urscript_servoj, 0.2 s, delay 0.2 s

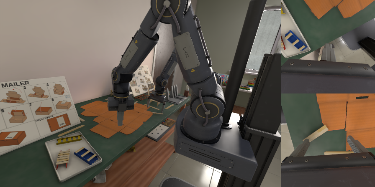R joints 8 42 2 121 -69 22 -32, 403 -216 28, 11 0 -99, 99 0 11, 110. L joints 9 25 2 117 -33 41 -24, 393 263 128, -1 0 -100, -69 -73 0, 0. Torso joints 536. Base. Camera 64 736 461, 43 -85 -30, -88 -47 9
servoj([0.1350, 0.7381, 0.0360, 2.1051, -1.2037, 0.3844, -0.5503]) # right
rq_move(0) # right
servoj([0.1572, 0.4305, 0.0404, 2.0417, -0.5814, 0.7157, -0.4246]) # left
rq_move(255) # left
set_torso([0.536])
set_base([0.000, 0.000, 0.0000])

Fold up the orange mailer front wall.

servoj([0.1438, 0.7592, 0.0289, 2.1087, -1.2740, 0.3696, -0.4850]) # right
servoj([0.0301, 0.5138, 0.0821, 2.0939, -0.6614, 0.6636, -0.3840]) # left
rq_move(254) # left
set_base([0.000, 0.000, 0.0002])
